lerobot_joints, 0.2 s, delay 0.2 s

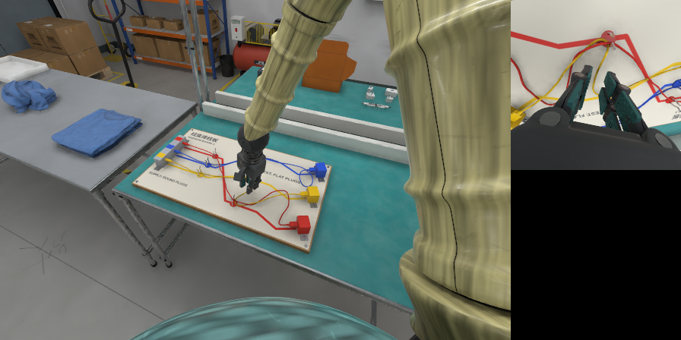R joints 139 -1 16 120 -39 -14 106, 644 -76 67, 14 5 -99, 83 55 14, 24. Torso joints 628. Camera 131 -13 660, 69 -11 -71, -16 -99 0
{"j1.pos": 139.3, "j2.pos": -0.7, "j3.pos": 16.2, "j4.pos": 120.4, "j5.pos": -38.6, "j6.pos": -14.4, "j7.pos": 105.7, "grip.pos": 21, "t1.pos": 627.6}

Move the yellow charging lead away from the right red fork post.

{"j1.pos": 138.9, "j2.pos": -1.0, "j3.pos": 16.0, "j4.pos": 120.3, "j5.pos": -38.5, "j6.pos": -14.2, "j7.pos": 105.9, "grip.pos": 21, "t1.pos": 627.5}
